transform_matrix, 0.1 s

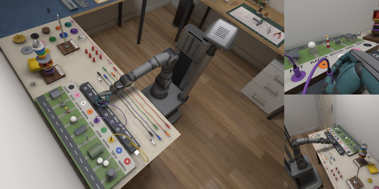R 576 -45 46, 63 44 -64, 60 -80 3, 2, tips 15 28 90, 15 48 91, 5 38 53. Base. Camera 805 411 987, -43 -33 -84, -75 65 13
matrix: 0.499 0.599 0.626 0.576 0.406 -0.800 0.442 -0.045 0.766 0.034 -0.642 0.046; gripper: 0.002; thumb: 0.015 0.028 0.090; index: 0.015 0.048 0.091; middle: 0.005 0.038 0.053
base: 0.000 0.000 0.000

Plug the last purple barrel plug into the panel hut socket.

matrix: 0.500 0.600 0.624 0.577 0.406 -0.800 0.442 -0.046 0.765 0.032 -0.644 0.043; gripper: 0.000; thumb: 0.015 0.037 0.086; index: 0.017 0.040 0.087; middle: 0.005 0.038 0.052
